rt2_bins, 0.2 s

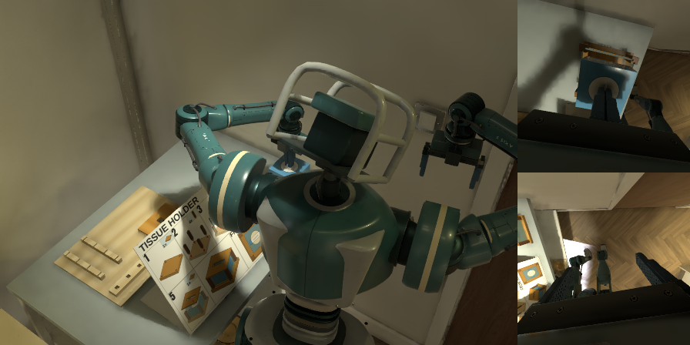R 361 -209 1133, 0 0 -100, 0 -100 0, 110. L 486 254 918, 0 0 -100, -24 -97 -1, 1. Base. Camera -733 -196 2117, 66 30 -69, 39 -92 -3

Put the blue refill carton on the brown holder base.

0 128 128 128 128 128 128 0 128 128 126 128 128 128 255 128 128 128
